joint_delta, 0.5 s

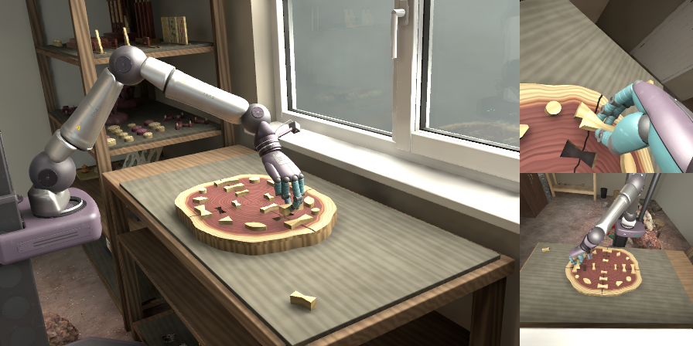R joints 22 42 -14 74 -31 46 75, 553 -395 95, 1 -2 -100, 4 -100 2, 7, tips 15 34 124, 24 56 125, 7 57 125, -10 42 56, -22 42 51. Torso joints 516. Base. Camera -97 -1412 582, 46 83 -31, 86 -50 -6

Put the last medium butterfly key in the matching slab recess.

R450484485566480471544493t502521492i498490496m499491495r500499501l500500500 B500500500
